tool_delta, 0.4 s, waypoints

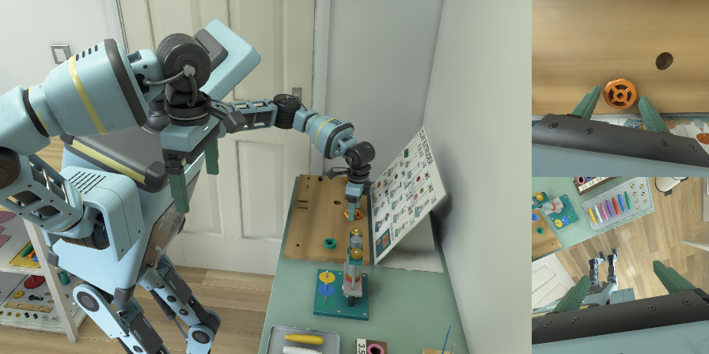R -122 395 630, 0 100 0, -30 0 -95, 110. L 271 861 1197, 0 100 0, 40 0 91, 68. Base. Camera 904, -1 52 86, 100 2 0

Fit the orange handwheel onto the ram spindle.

R500500500 L500500507500500500500 B500500500
